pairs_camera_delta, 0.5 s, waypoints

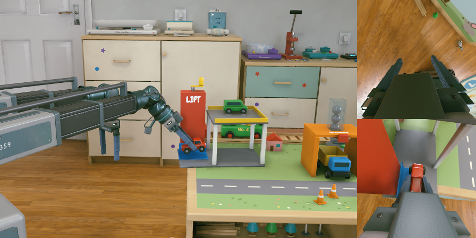R 51 95 1388, 66 71 22, 5 26 -97, 29. L -262 134 1467, -1 97 26, 69 20 -70, 80. Camera 1012, 1 -96 -26

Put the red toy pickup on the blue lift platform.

R: position x=+1 y=+10 z=+8 rotation rx=+0.0 ry=-1.6 rz=+3.9 grip=-7 | L: position x=+0 y=+0 z=+0 rotation rx=+0.0 ry=+0.0 rz=+0.0
